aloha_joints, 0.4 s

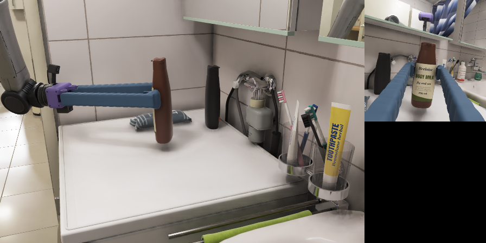R joints 14 70 88 -76 99 159, 556 -539 159, -51 -86 5, -86 51 0, 76. Torso joints 202. Camera -309 -314 404, 89 -31 -34, -33 -94 -1
[0.249, 1.226, 1.527, -1.328, 1.724, 2.767, 0.40, 0.202]

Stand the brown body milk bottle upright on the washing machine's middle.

[0.248, 1.254, 1.509, -1.325, 1.724, 2.776, 0.35, 0.202]
